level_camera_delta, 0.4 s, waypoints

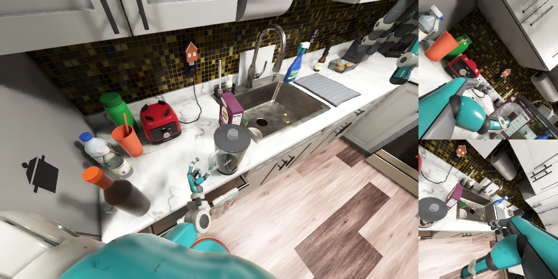R 183 61 160, 0 100 0, 29 0 96, 63, tips 10 -8 81, 14 69 82, 3 70 83, -8 70 80, -19 69 68. L -20 410 225, 56 -30 77, 81 0 -59, 45, tips 10 -3 82, 16 -58 83, 4 -58 83, -6 -26 44, -14 -26 40. Camera 562, 0 78 63, 100 0 0

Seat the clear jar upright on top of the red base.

R501500501500500500500 L526501522501500501486t500493500i500508500m500509500r500500500l500499499
